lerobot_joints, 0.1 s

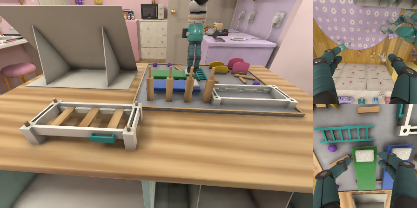R joints 75 84 -92 71 -73 66 49, 453 -554 867, -1 0 -100, -65 76 0, 66, tips 0 -42 146, 12 40 147, -12 40 147. L joints 67 111 -43 124 -64 93 -104, 300 389 1097, 0 0 -100, -76 -65 0, 112, tips 0 66 145, 12 -64 147, -12 -64 147. Torso joints 484. Base. Head -46 35. Camera 170 -63 1058, 57 -59 -57, -72 -70 0
{"right_j1.pos": 75.3, "right_j2.pos": 83.6, "right_j3.pos": -91.8, "right_j4.pos": 70.6, "right_j5.pos": -72.6, "right_j6.pos": 66.0, "right_j7.pos": 49.0, "right_grip.pos": 52, "right_thumb_x.pos": 0.0, "right_thumb_y.pos": -42.2, "right_thumb_z.pos": 145.6, "right_index_x.pos": 11.5, "right_index_y.pos": 40.5, "right_index_z.pos": 146.7, "right_middle_x.pos": -11.5, "right_middle_y.pos": 40.5, "right_middle_z.pos": 146.6, "left_j1.pos": 67.0, "left_j2.pos": 111.4, "left_j3.pos": -42.8, "left_j4.pos": 123.7, "left_j5.pos": -64.5, "left_j6.pos": 93.0, "left_j7.pos": -103.8, "left_grip.pos": 89, "left_thumb_x.pos": 0.0, "left_thumb_y.pos": 65.6, "left_thumb_z.pos": 145.3, "left_index_x.pos": 11.5, "left_index_y.pos": -63.9, "left_index_z.pos": 146.8, "left_middle_x.pos": -11.5, "left_middle_y.pos": -64.0, "left_middle_z.pos": 146.8, "t1.pos": 484.5, "forward.pos": 0.0, "left.pos": 0.0, "turn_left.pos": 0.0, "pan.pos": -45.7, "tilt.pos": 35.1}

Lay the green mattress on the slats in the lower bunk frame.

{"right_j1.pos": 73.8, "right_j2.pos": 82.1, "right_j3.pos": -91.8, "right_j4.pos": 69.2, "right_j5.pos": -72.5, "right_j6.pos": 64.4, "right_j7.pos": 48.5, "right_grip.pos": 52, "right_thumb_x.pos": 0.0, "right_thumb_y.pos": -42.4, "right_thumb_z.pos": 145.6, "right_index_x.pos": 11.5, "right_index_y.pos": 40.5, "right_index_z.pos": 146.7, "right_middle_x.pos": -11.5, "right_middle_y.pos": 40.5, "right_middle_z.pos": 146.6, "left_j1.pos": 66.9, "left_j2.pos": 111.5, "left_j3.pos": -42.8, "left_j4.pos": 123.7, "left_j5.pos": -64.5, "left_j6.pos": 93.0, "left_j7.pos": -103.8, "left_grip.pos": 89, "left_thumb_x.pos": 0.0, "left_thumb_y.pos": 65.6, "left_thumb_z.pos": 145.3, "left_index_x.pos": 11.5, "left_index_y.pos": -64.7, "left_index_z.pos": 146.7, "left_middle_x.pos": -11.5, "left_middle_y.pos": -64.8, "left_middle_z.pos": 146.6, "t1.pos": 484.4, "forward.pos": 0.1, "left.pos": 0.1, "turn_left.pos": 0.0, "pan.pos": -45.6, "tilt.pos": 35.0}
